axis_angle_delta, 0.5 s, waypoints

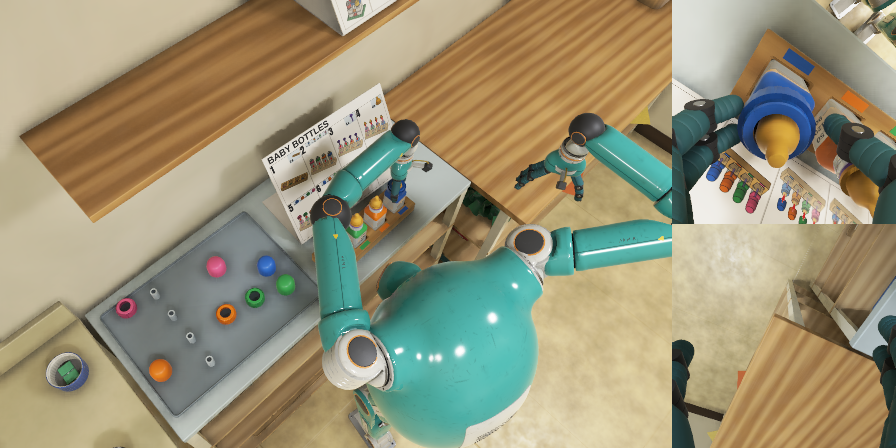R 151 -429 282, 0 0 -100, 75 66 0, 126, tips 0 -75 146, 12 74 147, -12 74 147. L 423 -173 130, -3 -1 -100, -70 71 1, 57, tips 0 38 145, 12 -36 146, -12 -37 146. Base. Camera -221 445 1453, 41 -27 -87, -52 -85 2

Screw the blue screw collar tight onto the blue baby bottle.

right position: 0.0 -0.1 0.0
left position: 0.2 -0.1 0.0; rotation: 0.03 0.01 1.00 43.6; gripper: 5.7; thumb: 0.0 0.0 0.0; index: 0.0 0.0 0.0; middle: 0.0 0.0 0.0
base: -0.1 0.0 0.0
